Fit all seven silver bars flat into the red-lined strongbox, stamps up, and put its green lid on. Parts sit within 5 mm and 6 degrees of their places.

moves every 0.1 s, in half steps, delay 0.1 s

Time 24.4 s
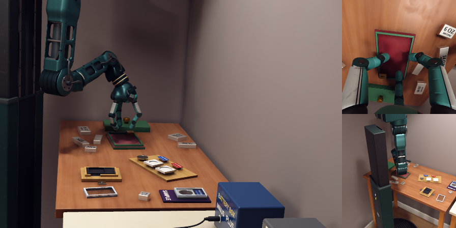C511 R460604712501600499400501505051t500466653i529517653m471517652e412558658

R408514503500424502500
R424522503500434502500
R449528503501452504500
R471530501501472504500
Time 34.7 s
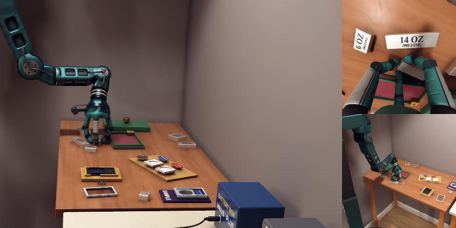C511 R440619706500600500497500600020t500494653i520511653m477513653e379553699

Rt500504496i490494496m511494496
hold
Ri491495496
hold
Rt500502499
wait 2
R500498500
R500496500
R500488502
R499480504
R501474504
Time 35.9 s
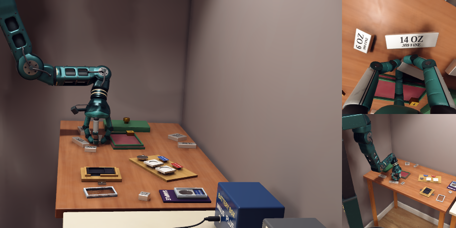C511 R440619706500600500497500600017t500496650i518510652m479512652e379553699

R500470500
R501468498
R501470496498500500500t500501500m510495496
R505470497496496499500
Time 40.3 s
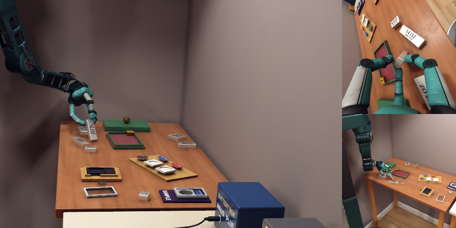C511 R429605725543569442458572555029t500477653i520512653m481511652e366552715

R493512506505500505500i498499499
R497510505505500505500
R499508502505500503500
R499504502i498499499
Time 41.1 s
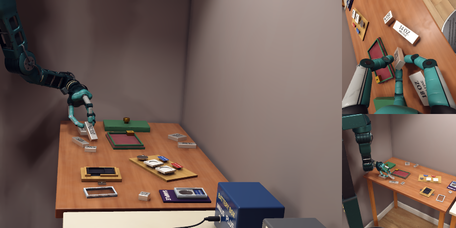C511 R428608727540574446455567559030t500477653i520512653m480512652e366552715

Rt500505500i499499500m501500500
Rm500500499
Rt500505500i499500500
Rt500505500
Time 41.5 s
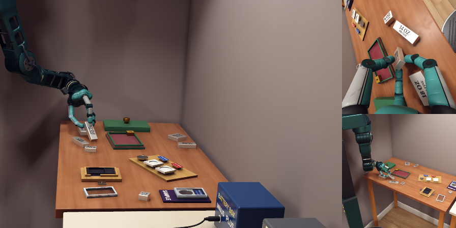C511 R428608727540574446455567559028t500481653i520512653m480512653e366552715

Rt500505500
Rt500505500m500500501
Rt500505500m499500501
Rt500505500
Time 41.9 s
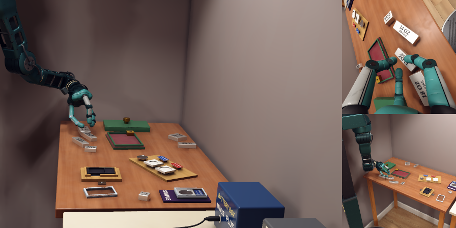C511 R428608727540574446455567559023t500487653i520511653m479512652e366552715

Rt500505500
Rt500505500
Rt500502499i496498499m504498499
Rt500506497i489494496m511494496
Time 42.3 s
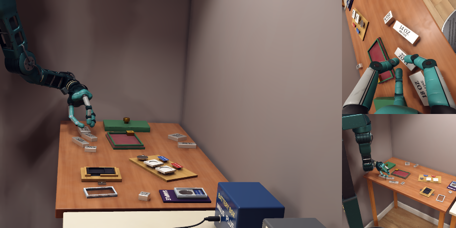C511 R428608727540574446455567559020t500493653i520511653m479512653e366552715

Rt500502500i495497500m505497500
Ri497498501m503498501
Ri499499502m501499502
Ri496498500m504498500
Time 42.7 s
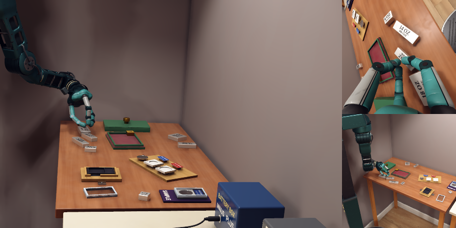C511 R428608727540574446455567559008t500496652i513508652m485509653e366552715

Ri495497500m505497500
Ri495497500m505497500
Ri495497500m505497500
Ri494497499m505497499
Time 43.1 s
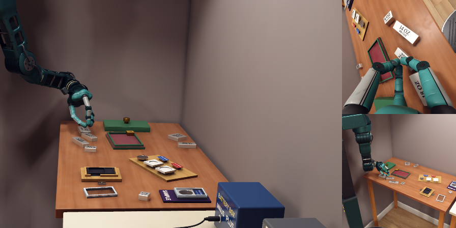C511 R428608727540574446455567559002t500495653i510506653m489506653e366552715

Ri494497499m506497500
Rt500503499i496498498m503498499
Rt500505498i493496496m506497497
R500500500502500500500t500500499i497498497m501499497
R500500500502500501500t500480502i514508501m485509501
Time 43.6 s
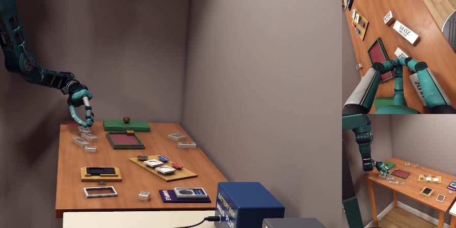C511 R428608727540574446455567559000t500494653i508505654m492505654e366552715

R501500498505500505500t500460501i531518501m469518501
R503502495511500510500t500459500i537521500m463521500
R505502495518500512500t500472498i529517498
R504502493522500515500t500485498
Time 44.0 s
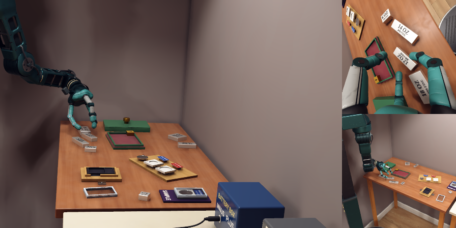C511 R428608727537579451452562563070t500456655i537521655m462522654e365553713

R504502491525500516500t500493498
R504502491525502518500t500496499
R504504493525502518500
R506504492523500519500
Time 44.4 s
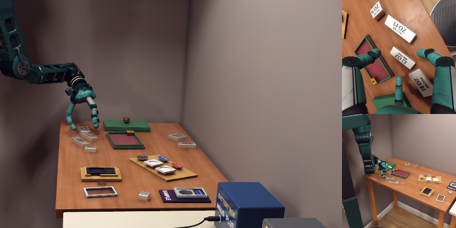C511 R429609725526590466446543573092t500446652i547527653m453527653e364555707

R506502492523500519500
R506502492525500516500
R504504491525502516500
R504504491525502518500
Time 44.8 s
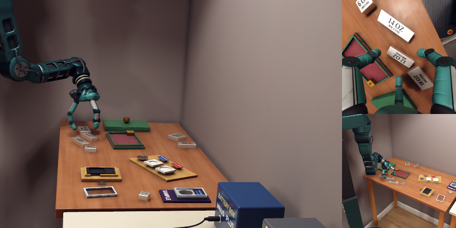C511 R429610724514597482442522578093t500445652i547527653m453527653e365556702

R504502493523500517500
R505502495520500513500
R503502497513500509500
R501502498508500506500
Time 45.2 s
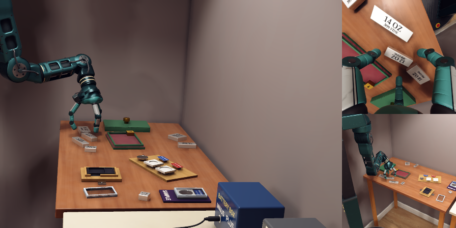C511 R430611723502600498441503581093t500445652i547527653m453527653e366556699

hold
hold
hold
hold
R500504500
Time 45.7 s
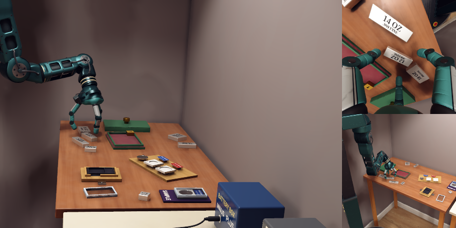C511 R430611723500600500441500581093t500445652i547527653m453527653e366556699

R500508500
R500516500
R500524500
R500528500
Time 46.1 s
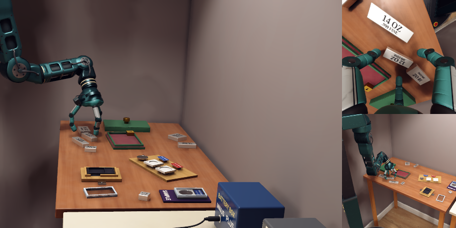C511 R430613723500600500441500581093t500445652i547527653m453527653e366556699

R500528500
R500520500
R500512500
hold
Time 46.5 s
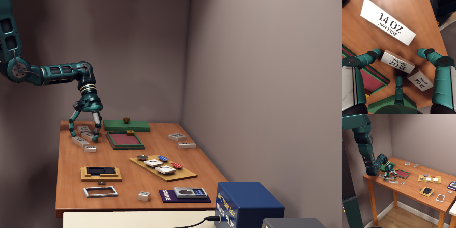C511 R430618723500600500441500581093t500445652i547527653m453527653e366556699

hold
Rt500503500i498499500m502499500
Rt500505500i496498500m504498500
Rt500505500
Rt500505500i496498500m504498500
Rt500505500i496498500m504498500
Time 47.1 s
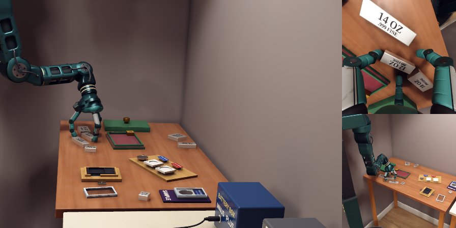C511 R430618723500600500441500581086t500449653i545526653m456526653e366556699

Rt500501500i496498500m504497500
Rt500499500i496497500m504497500
R500500502i496497500m505497500
Rt500499500i496497500m505497500
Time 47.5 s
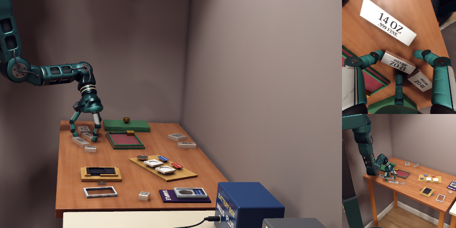C511 R430618723500600500441500581078t500451653i541523653m460523653e366556699

Ri496497500m505497500
Ri496497500m505497500
Ri496497500m505497500
Ri495497500m505497500
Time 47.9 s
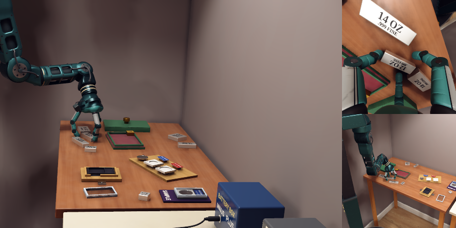C511 R430619724500600500441500581071t500450653i536521653m466520653e366556699

Ri495497500m505497500
Ri495497500m505497500
Ri495497500m505497500
Ri495497500m505497500
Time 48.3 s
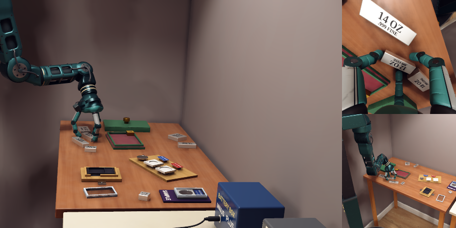C511 R430618724500600500441500581062t500450653i530518653m471517653e366556699

Ri495497500m505497500
Ri495497500m505497500
Ri495497500m505497500
Ri495497500m505497500
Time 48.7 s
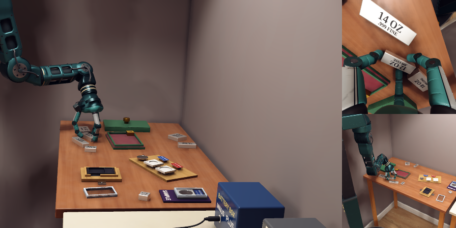C511 R430619724500600500441500581053t500450653i525514653m477513653e366556699

Ri495497500m501499499
Ri495497500
Rt500501500i498499499m504498499
Rt500514498i485491492m518489492
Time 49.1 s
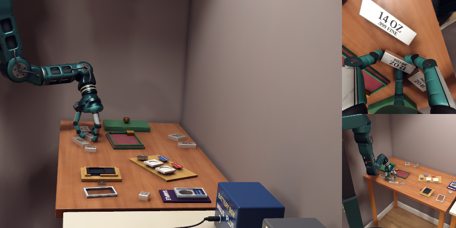C511 R430619724500600500441500581049t500450653i520511653m478513653e366556699

Rt500527493i472484480m532482480
Rt500535489i463479471m539477469
Rt500531490m538478470
Rt500526491i464479471m538478469
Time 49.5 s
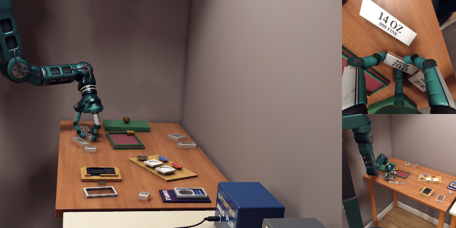C511 R430619723500600500441500581038t500461651i518511651m481511652e366556699

Rt500523492i463479471m539478469
Ri463480471m539479469
R500498500i463480471m539479469
R500494500i463480471m539480469
R500490500i462480471m539480469
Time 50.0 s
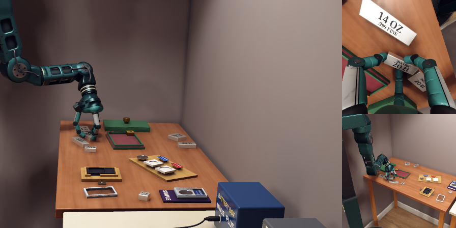C511 R430619723500600500441500581038t500461651i518511651m481511652e366556699

R502476500i462481471m540480469
R506464500500502500500i462481471m540480469
R519454501500508500500i462481471m540481469
R536450503500516500500i462482471m540481469
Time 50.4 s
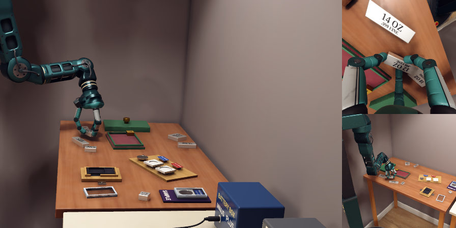C511 R431614724500600500442500581037t500462651i518511651m481511652e366556699

R561454505500528500500i462482470m540481468
R578466505500536500500i461482470m541482468
R582486506500536500500i461483470m541482468
R571506504500532500500t500522492i461483470m541482468
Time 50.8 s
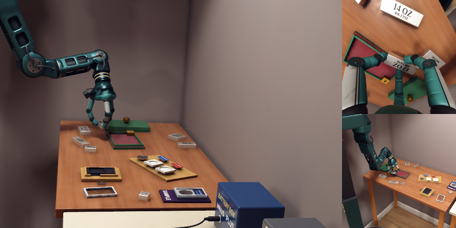C511 R444606724500600500460500592037t500462651i518511651m481511652e378552705

R550516504500522500500t500522493i461483470m541482468
R527518501500514500500i461483470m541482468
R509514502t500521493i460483470m542483468
R502508500i460483469m542483467
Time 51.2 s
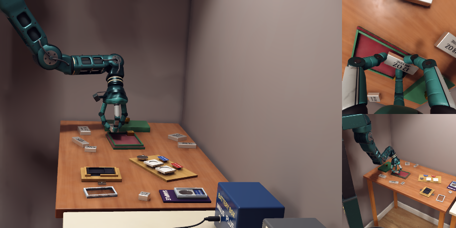C511 R453610725500600500474500596037t500462651i518511651m481511652e391545710

R500502500i460483469m542483467
Ri460483469m542483467
Rt500520494i460483470m542483468
Ri460484470m542483468
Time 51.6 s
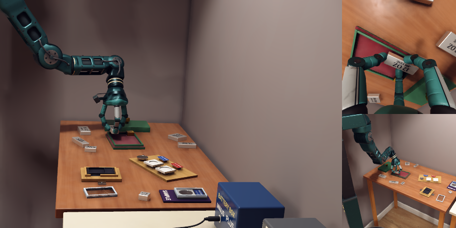C511 R453611725500600500474500596037t500461651i518511651m481511652e392544710

Ri460484470m542483468
Ri460484469m542484467
Rt500519494i460484469m543484467
Ri460484469m543484467
Ri460485470m542484468
Ri460485470m542485468
Rt500518494i460485470m543485467
R502500500i460485470m543485467
R504502499502502500500t500518495i460485470m543485468
R506504499i460485470m543485468
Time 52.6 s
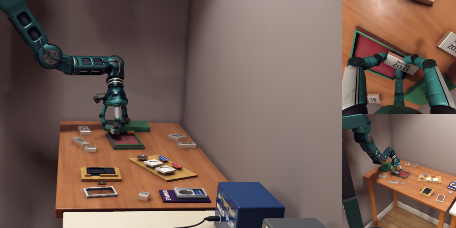C511 R454611725500600500474500596038t500461651i518511651m481511652e392544710

R504506499i460485470m543485468
R502508500t500517495i460486470m543486467
R502506500i460486470m543486467
R500504498i460486470m543486467
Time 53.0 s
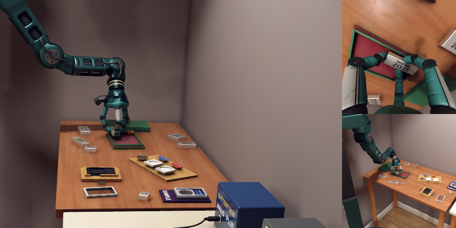C511 R454613725500600500474500597038t500461651i518511651m481511652e393543711

R500504498i460486471m543486468
R498506500t500516495i460487471m543487468
R497506503i460487471m543487468
R495504503i460487471m543487468
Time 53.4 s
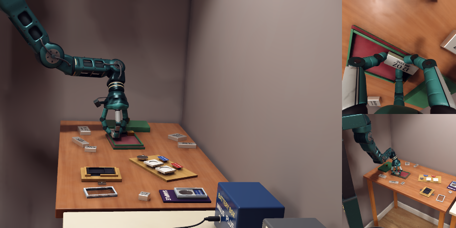C511 R454614725500600500474500597038t500461651i518511651m481511652e393543711

Rt500516496i459487471m543487468
R498498500i459487471m543487468
Rt500515496i459487471m543487468
Ri459487471m543488468
Ri459488471m543488469
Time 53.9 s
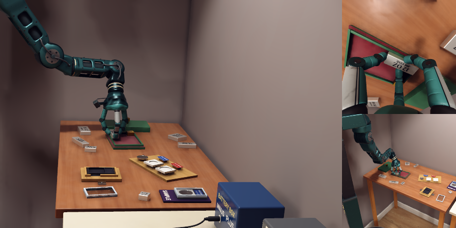C511 R454615726500600500474500597038t500461651i518510651m481511652e393543711

R498500500t500511497i468486479m535487477
Rt500504499i488497495m513496495
Rt500499500i500500501m500500501
Rt500499500i501501500m499500500
Rt500498500i501501500m499500499
Rt500497500i502501500m500500498
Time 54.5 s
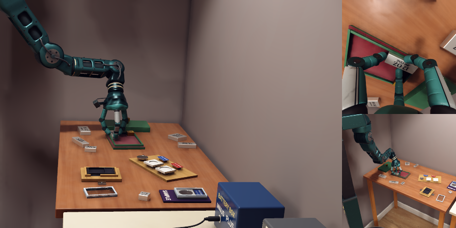C511 R454615726500600500474500597042t500460651i519511652m478513654e393543711

Rt500498500i502501500
R500500498t500501500i502501500
Rt500503500i502501500
Rt500504500i502501500
Rt500504500m502499499
Rt500504500i500500501
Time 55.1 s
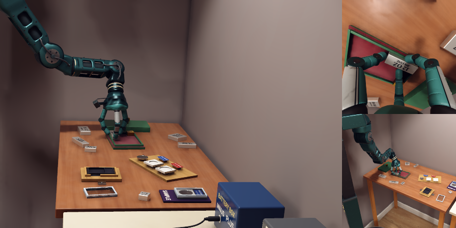C511 R454615726500600501474500597044t500460651i522512651m477513652e393543711

Ri499500500
Rt500503499m502499499
Rt500503500
Rt500504499
Rm502499500
R501496498
R500490494
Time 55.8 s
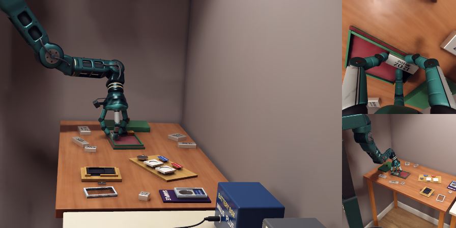C511 R454615725500600500474500597041t500463651i521512651m478513652e393543711

R500478494m502499500
R499470496m500500501
R502466500t500499501i505503500m494503500
R500470500500500502500i509505501m490506500
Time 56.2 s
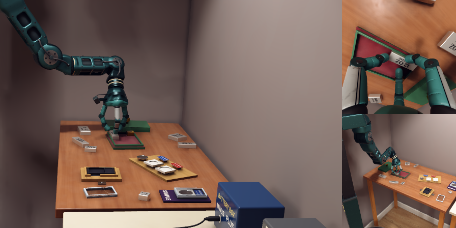C511 R454610724500600501474500597039t500466651i521512651m479512652e392544710

R502476500i509505501
R500484500t500499501
hold
hold
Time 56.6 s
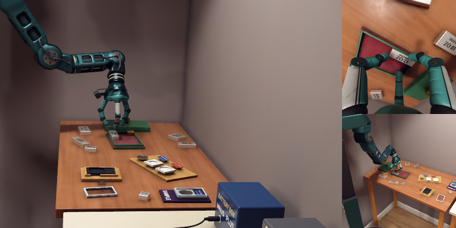C511 R454606724500600501474499597053t500464652i530517652m470517652e392544710

hold
B504500500
B512500500
B525500500
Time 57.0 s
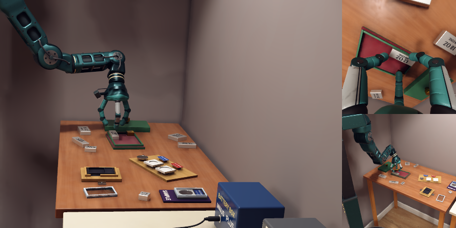C511 R454606724500600501474499597054t500464652i530518652m470518652e392544709

B537500501
B548500501
B556500501
B563500501
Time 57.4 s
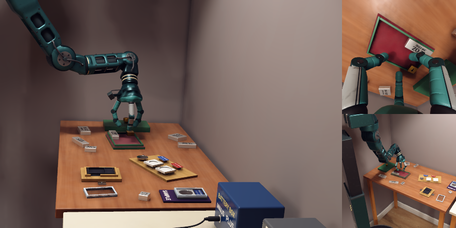C511 R470606720500600501474499597054t500464652i530518652m470518652e405544706

B566500501
B567500501
B566500501
B562500501
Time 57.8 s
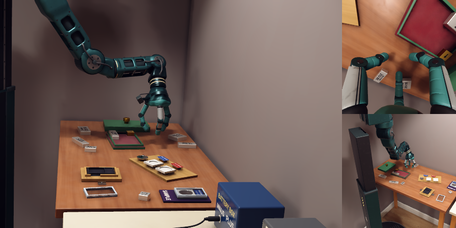C511 R497606713499600501474499597054t500464652i530518652m469518652e432544699

B556500501
B547500501
B537500501
B525500500
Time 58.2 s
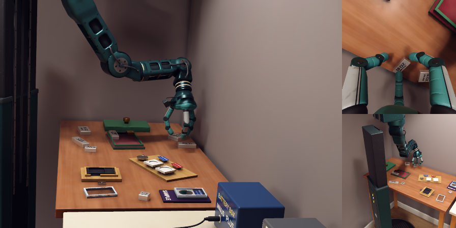C511 R519606708499600501474499596054t500464652i530518652m469518652e455544693

B512500500
hold
hold
hold
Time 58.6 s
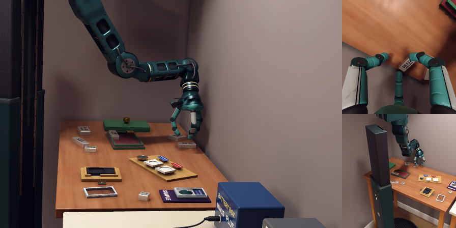C511 R523606707499600501474499596054t500464652i530518652m469518652e461544692

hold
hold
hold
hold
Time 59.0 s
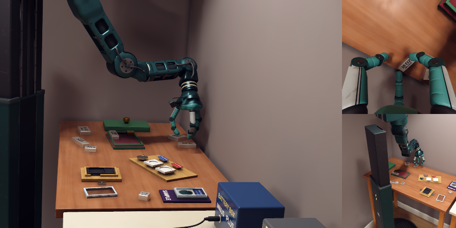C511 R523606707499600501474499596054t500464652i530518652m469518652e461544692

hold
R498496500t500499500i502501500m498501500
R499494502500498500500t500493500i507504500m494504500
R499492511500490500500t500490500i510506500m491505500
